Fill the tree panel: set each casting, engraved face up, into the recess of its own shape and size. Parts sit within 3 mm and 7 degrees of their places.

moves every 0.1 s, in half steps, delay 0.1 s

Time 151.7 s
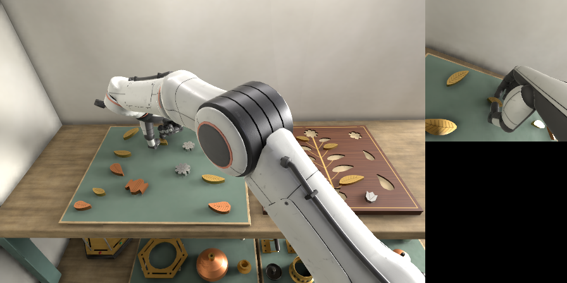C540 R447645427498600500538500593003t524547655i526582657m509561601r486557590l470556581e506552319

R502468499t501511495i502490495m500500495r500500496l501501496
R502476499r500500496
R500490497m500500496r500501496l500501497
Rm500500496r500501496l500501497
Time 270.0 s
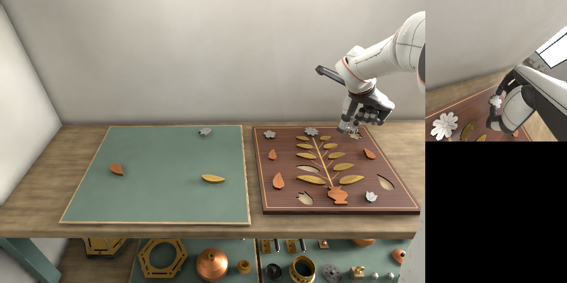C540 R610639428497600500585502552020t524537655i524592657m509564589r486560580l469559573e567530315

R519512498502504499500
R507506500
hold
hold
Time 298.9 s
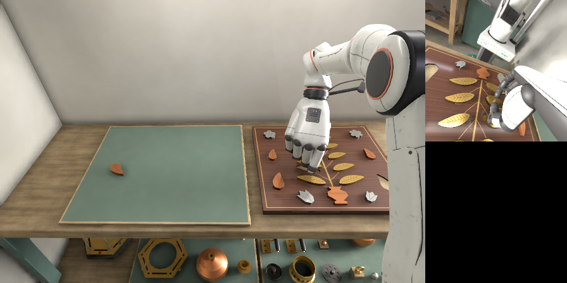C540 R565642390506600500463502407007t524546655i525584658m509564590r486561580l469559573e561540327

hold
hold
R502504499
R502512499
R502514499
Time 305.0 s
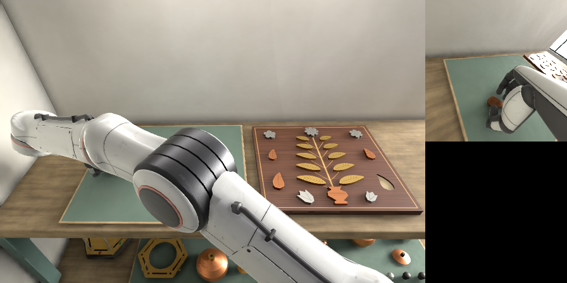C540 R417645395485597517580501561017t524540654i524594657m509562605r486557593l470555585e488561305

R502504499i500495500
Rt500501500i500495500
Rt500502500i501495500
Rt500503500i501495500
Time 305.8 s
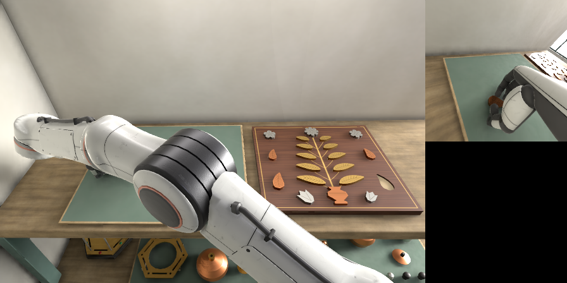C540 R417646395485597517580501561011t524541655i525586656m509562603r486557592l470555583e488561305

Rt502515494m500500495r500500496l501501496
R502492499t502516494i503486494m500500495r500500496l501501496
R502486499m500500496r499500496
R502474499m500500496r499501496l500501497
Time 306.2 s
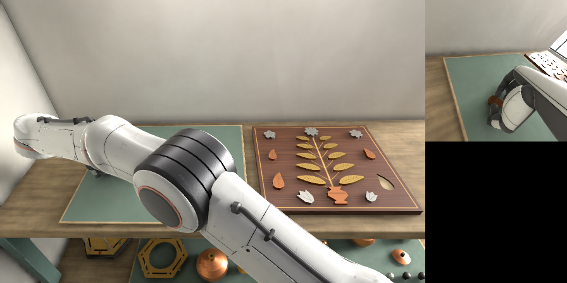C540 R417645395485597517580501561011t524542655i526586657m509562597r486557586l470556578e488561305

R502470499m500500496r500501496l500501497
R502476499
Rm500500496r500501497l500501497
hold
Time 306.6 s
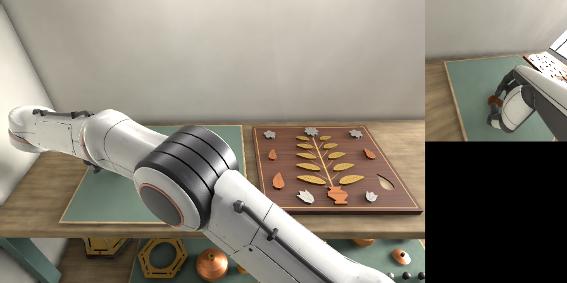C540 R417641395485597517580501561011t525542655i526586657m509562592r486558582l470558575e489559305

Rm500501497r499502498l500501498
R504496499
R512494506500496500500
R524490515500490500500m500501499r500502499l500501499
R541488527500482500500
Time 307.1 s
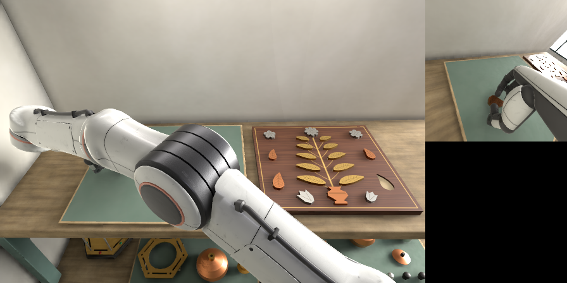C540 R418641396485597517578501562011t525542655i526586657m509563589r486559580l469559573e491556305

R558488533500476500500
R570488539500472500500
R579488543500468500500
R590488545500464500500
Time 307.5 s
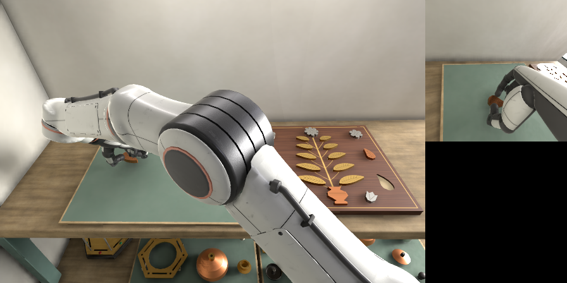C540 R431639403483598514565501576012t525542655i526586657m509564589r486561580l469560572e503543305

R599488543500462500500
R605488541500460500500
R608490538500458500500
R614492533500456500500
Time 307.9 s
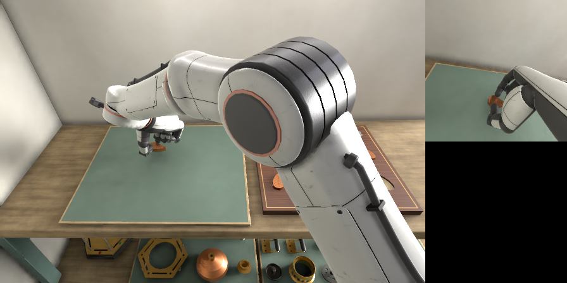C540 R452637413480598507539501592012t525542655i526586657m509564589r486561580l469560572e521530305

R615492528501456502500
R601490520501462502500
R584490514500470500500
R565492508500476500500
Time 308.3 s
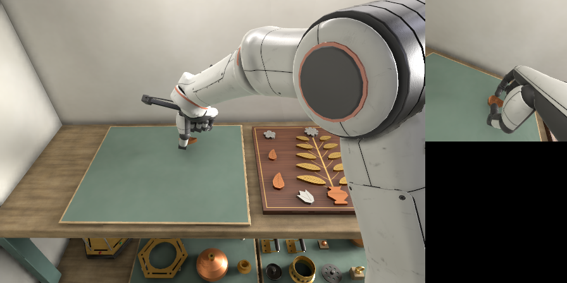C540 R474636418478598501509501600012t524542655i526586657m509564589r486561580l469560572e534524303

R554494504500480500500
R545492503500484500500
R541494501500486500500
R538494501501486502500
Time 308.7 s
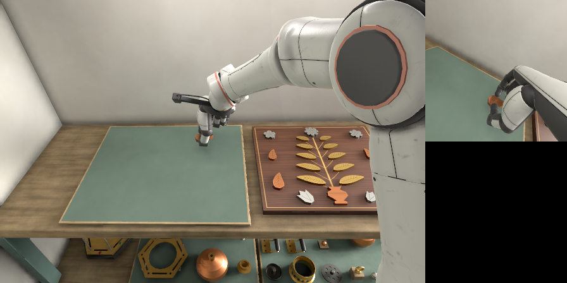C540 R486636419479598498495501600012t525542655i526586657m509564589r486561580l469560572e540523303

R540494500500486500500
R543496500500484500500
R549498498500482500500
R558498496500480500500
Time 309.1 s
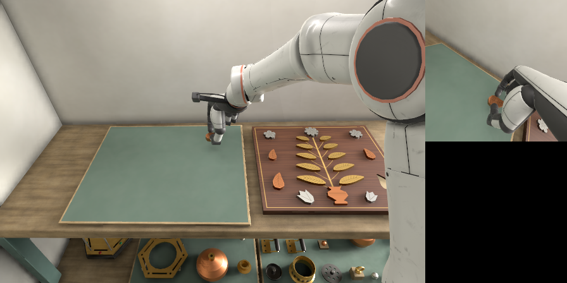C540 R495635419479598496483500599012t525542655i526586657m509564589r486561580l469560572e544522303

R564496494500476500500
R572496492501472502500
R581496491501470502500
R596498487498466501500
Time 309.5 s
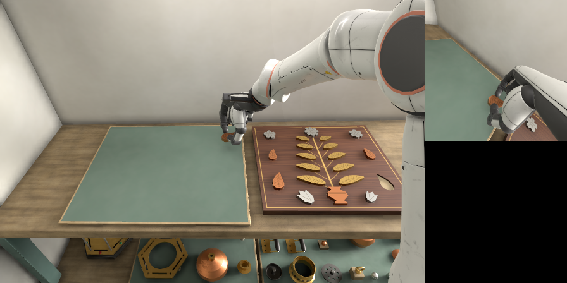C540 R509635418480598493465500594012t524542655i526586657m509564589r486561580l469560572e551522304

R615500479498458501500
R634500470500452500500
R636500464500454500500
R634502458498454501500
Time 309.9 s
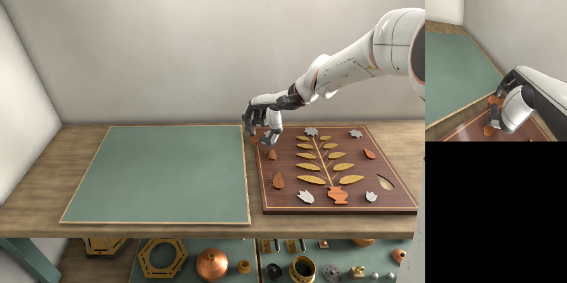C540 R535635413483598489438499578012t524542655i526586657m509564589r486561580l469560572e562524308

R633504453497454500500
R631504450497456500500t503516493
R631504444497456500500
R630504440496458498500
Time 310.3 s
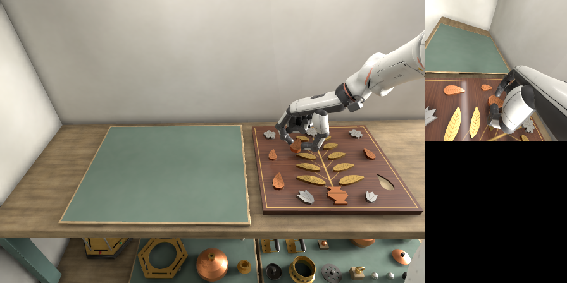C540 R564636402488598485415497553012t525542655i526586657m509564589r486561580l469560572e574529312

R625506436496458498500
R621504435496460498500
R612506436493464498500
R602506439493468498500
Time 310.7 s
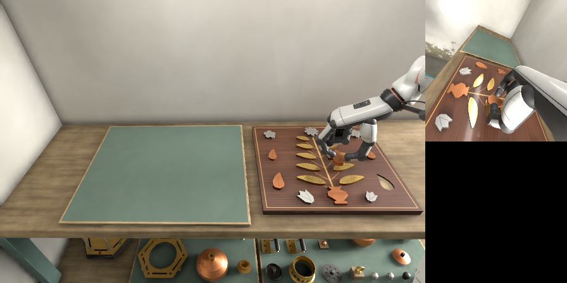C540 R590637389492598483404497527011t526543655i526587658m509564589r486561580l469560572e585534314

R589508445495472496500
R573506454496476498500
R553508464496480498500
R539508472495486496500
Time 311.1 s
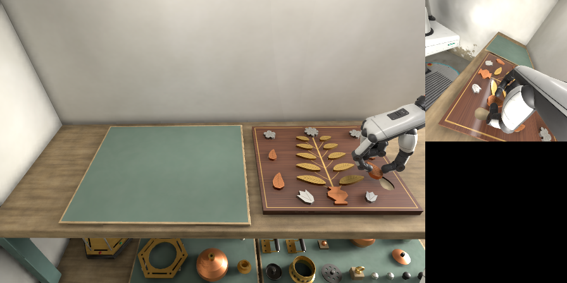C540 R608639378496598482400497508011t526543655i526587658m509564589r486561580l469560572e591537314

R527508479495490496500
R516508488
hold
R500500497
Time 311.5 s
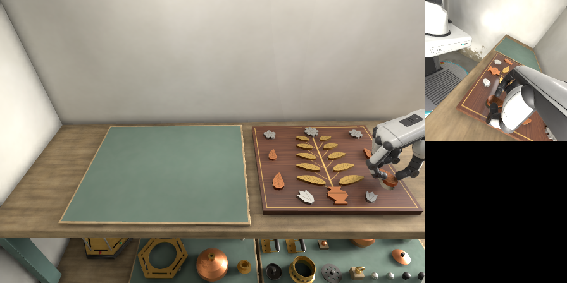C540 R613641374498598480400498502011t526543655i526587658m509564589r486561580l469560572e593539315

hold
hold
hold
R502502499504502505500
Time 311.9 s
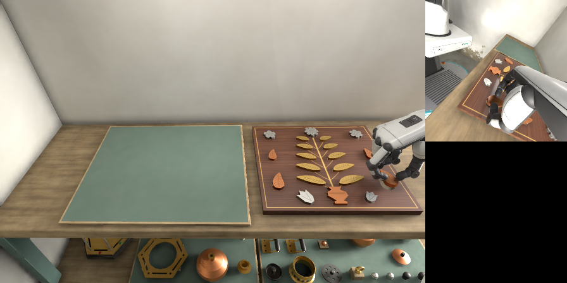C540 R613641374498598479400498502011t526543655i526587658m509564589r486561580l469560572e593539315

R503508500506502508500
R502510499505502506500
R497506500
R499506498
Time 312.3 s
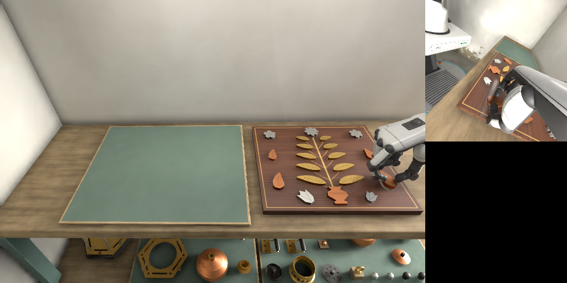C540 R614643375494598483400494503011t526543655i526587658m509564589r486561580l469560572e595540315

R499508498
R499506498
hold
R500500497
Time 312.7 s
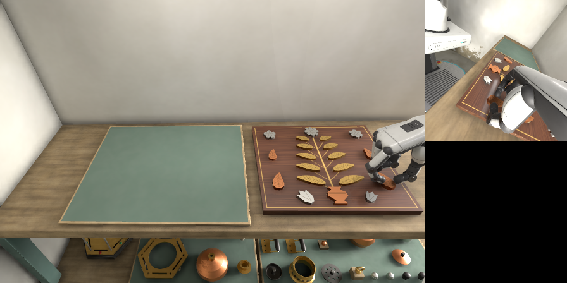C540 R613645375494598482400494503011t526543655i526587658m509564589r486561580l469560572e595541315

hold
hold
R499502498t500508497i500492496
R499504498t500499500i500499500
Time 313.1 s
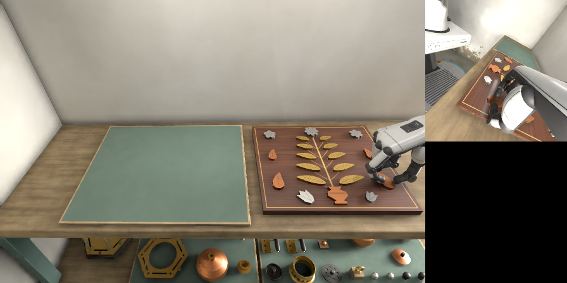C540 R613645375494598483400494503011t526543655i526587658m509564589r486561580l469560572e595541315

Ri500501500
R499500498t500498500i501502500
R500492497t500497500i500503500
R500480497t500496500i500505500m500499502r500499501l500499501
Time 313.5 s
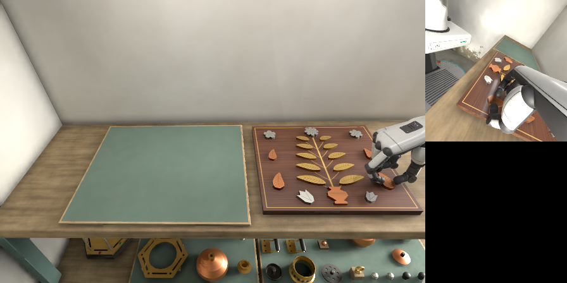C540 R613645374494598482400494503014t526541655i526589658m509564589r486561580l469560572e595541315

R500464500t498492500i498510499m500499508r500499502l501498505
R494454502t496488507i497513502m500499508r500497509l500498504
R467460513500506500500t494487515i496515512m500500509r500497507l501498507
R434472526500512500500t498486519i498514520m499500508r500499503l500500505
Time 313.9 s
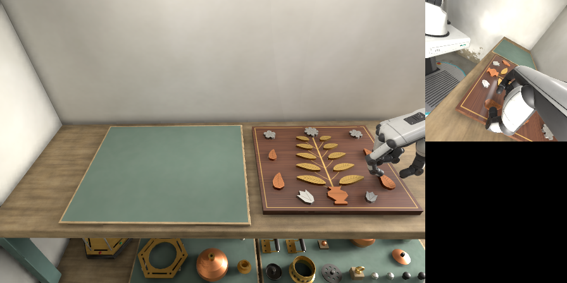C540 R611637376494598483400494505034t522528663i522603662m509562598r486558587l469557577e592537313

R401474538502516499500t501486513i499511514m499499507r500498504l500501504
R380472544503520498500t501485506i500514507r500500503l501500502
R369470546504524499500t500482502i500518502m500500502r500500503l501500502
R371472542504524499500t500481501i500520501r500500503
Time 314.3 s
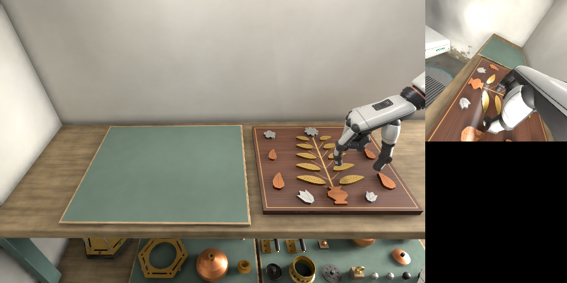C540 R586631386493599484402496519063t522508676i521624678m508562604r486557591l469557582e581530310

R370474537504524499500t500481500i500518500r500500503l500499502
R364474536506526501500t499483498i500515499m500500501
R368474531507526500500t499489498i500511498
R367474527507528500500l501499501
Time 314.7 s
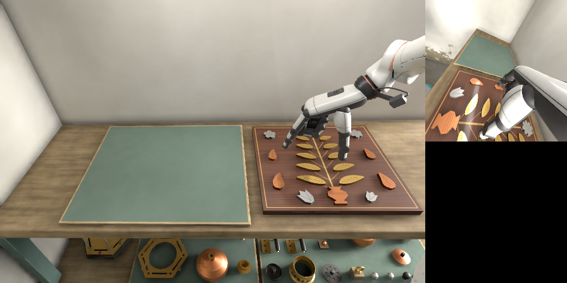C540 R558626394492599487407497537097t521486675i521646677m509562606r486557593l469556584e568523305

R363474522506528501500
R361474519506528501500
R364476514506528498500
R360474509506528498500
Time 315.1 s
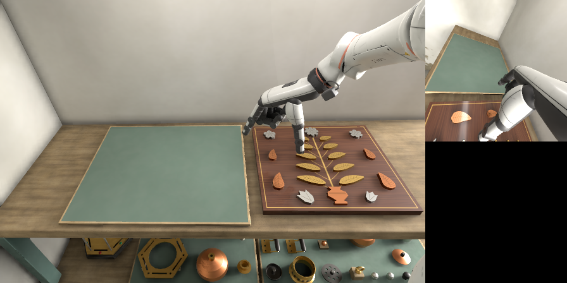C540 R528621399492599491417498555100t521484675i521648676m509562606r486557594l470555585e558518297

R363476502506528498500
R365478498506530498500
R368478493507530500500
R376478487507528500500
